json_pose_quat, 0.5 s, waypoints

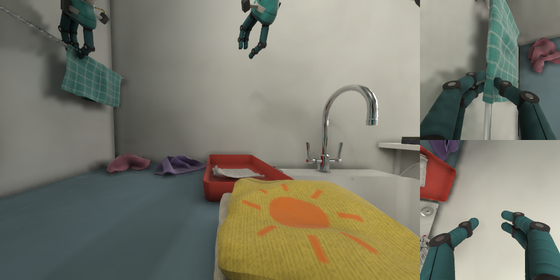R 710 -168 462, 83 17 -53, 44 38 81, 39, tips 0 -29 146, 12 28 147, -12 28 147. L 683 401 423, 50 53 -69, -5 -77 -63, 8, tips 0 13 146, 12 -13 147, -12 -11 148. Base. Head -3 3. Camera 195 -4 158, 100 -5 -5, -5 -100 0
{"right": {"position": [0.710, -0.168, 0.462], "rotation": [0.358, 0.450, 0.749, 0.328], "gripper": 0.039, "thumb": [0.000, -0.029, 0.146], "index": [0.012, 0.028, 0.147], "middle": [-0.012, 0.028, 0.147]}, "left": {"position": [0.683, 0.401, 0.423], "rotation": [0.319, -0.912, 0.111, -0.235], "gripper": 0.008, "thumb": [0.000, 0.013, 0.146], "index": [0.012, -0.013, 0.147], "middle": [-0.012, -0.011, 0.148]}, "base": [0.000, 0.000, 0.000], "head": [-0.051, 0.050]}

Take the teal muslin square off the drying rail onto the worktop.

{"right": {"position": [0.710, -0.169, 0.462], "gripper": 0.040, "thumb": [0.000, -0.029, 0.145]}, "left": {"position": [0.683, 0.395, 0.430], "rotation": [0.320, -0.911, 0.112, -0.236], "gripper": 0.000, "thumb": [0.000, -0.015, 0.130], "index": [0.012, 0.011, 0.136], "middle": [-0.012, 0.014, 0.135]}, "head": [-0.049, 0.051]}
